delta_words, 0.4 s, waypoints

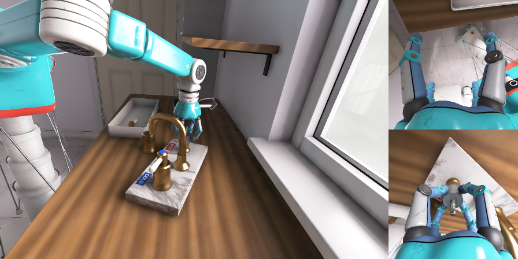R -3 297 552, 0 100 0, -42 0 -91, 29, tips 0 -22 122, 21 0 122, 0 21 122, -22 0 123. L -424 81 1018, 0 100 0, 67 0 -74, 126, tips 0 73 123, 73 0 123, 0 -73 123, -73 0 123. Base. Camera 379, 4 44 90, 100 -9 0

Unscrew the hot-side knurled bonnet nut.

R right 1 up 4 away 1 ccw 42 close 15t500525484i466500476m500464473r536500473 L left 1 tipaway 0 B500500500
